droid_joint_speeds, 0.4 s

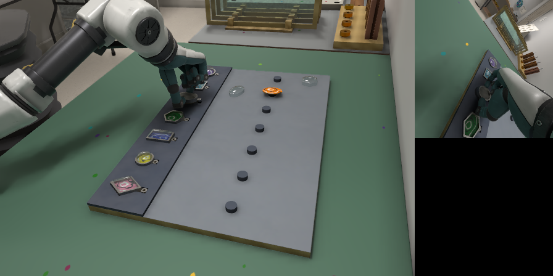R joints 8 36 119 52 -79 -35, 461 -299 17, 16 -13 -98, 63 78 0, 16, tips 17 26 106, 18 68 108, 6 44 64, -10 42 57, -22 41 52. Torso joints 285. Base. Camera 308 -923 380, 23 78 -59, 94 -34 -8

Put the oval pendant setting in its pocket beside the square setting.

[-0.02, -0.01, -0.02, -0.01, 0.02, -0.02, 0.99, 0.000, 0.000, 0.000, 0.000, 0.000, 0.000, 0.000, 0.000, 0.000, 0.000, 0.000, 0.000, 0.000, 0.000, 0.000, 0.000, 0.000, 0.000, 0.000]
